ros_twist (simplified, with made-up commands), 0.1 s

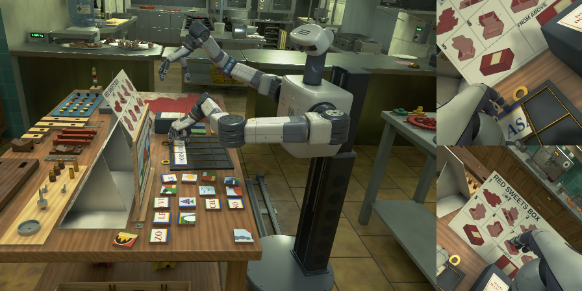R 534 -324 283, 0 0 -100, 100 0 0, 96, tips 15 -12 123, 21 106 124, 4 106 125, -13 107 122, -28 104 102. L 532 -206 24, 6 -1 -100, -99 9 -6, 32, tips 15 -15 124, 15 -79 126, 6 -45 63, -10 -43 56, -22 -42 51. Base. Camera 718 1161 667, -24 -87 -43, -97 23 6

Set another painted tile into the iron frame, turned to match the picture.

right_twist: {linear: {x: 0.000, y: 0.000, z: 0.000}, angular: {x: 0.00, y: 0.00, z: 0.00}}
right_gripper: {position: 0.096}
right_thumb: {thumb_x: 0.000, thumb_y: 0.000, thumb_z: 0.000}
right_index: {index_x: 0.000, index_y: 0.000, index_z: 0.000}
right_middle: {middle_x: 0.000, middle_y: 0.000, middle_z: 0.000}
right_ring: {ring_x: 0.000, ring_y: 0.000, ring_z: 0.000}
right_little: {little_x: 0.000, little_y: 0.000, little_z: 0.000}
left_twist: {linear: {x: 0.000, y: 0.000, z: 0.000}, angular: {x: 0.00, y: 0.00, z: 0.00}}
left_gripper: {position: 0.017}
left_thumb: {thumb_x: 0.000, thumb_y: 0.035, thumb_z: 0.005}
left_index: {index_x: -0.002, index_y: -0.043, index_z: 0.007}
left_middle: {middle_x: 0.000, middle_y: 0.000, middle_z: 0.000}
left_ring: {ring_x: 0.000, ring_y: 0.000, ring_z: 0.000}
left_little: {little_x: 0.000, little_y: 0.000, little_z: 0.000}
cmd_vel: {linear: {x: 0.000, y: 0.000}, angular: {z: 0.00}}
